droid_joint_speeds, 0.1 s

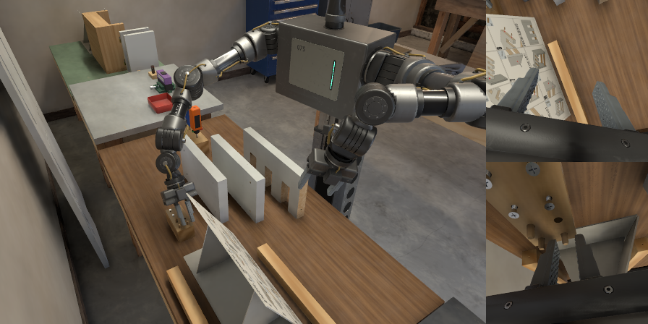R joints 76 15 -115 55 -28 22 -116, 655 -74 76, 12 56 -82, -98 21 0, 22. L joints 116 56 -111 115 -65 24 17, 469 294 345, 0 -36 -93, -69 68 -26, 71. Torso joints 807. Base. Camera 1076 687 937, -54 -60 -59, -74 67 -1

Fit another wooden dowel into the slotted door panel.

[-0.01, -0.01, 0.00, -0.02, 0.00, 0.01, -0.01, 0.80, 0.00, 0.00, 0.00, 0.00, 0.00, 0.00, 0.00, 0.35, 0.000, 0.000, 0.000, 0.00]
